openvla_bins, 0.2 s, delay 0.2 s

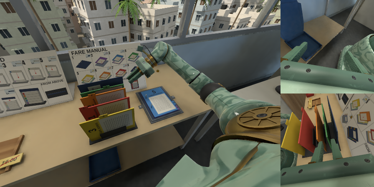R -52 -73 557, -76 62 18, -36 -64 68, 22. L -355 514 457, 55 -12 83, 78 42 -46, 110. Base. Head -37 43. Camera 1303, 0 -73 -69

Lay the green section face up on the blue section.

121 133 130 128 128 128 52 128 128 128 128 128 128 255 128 128 128 128 128
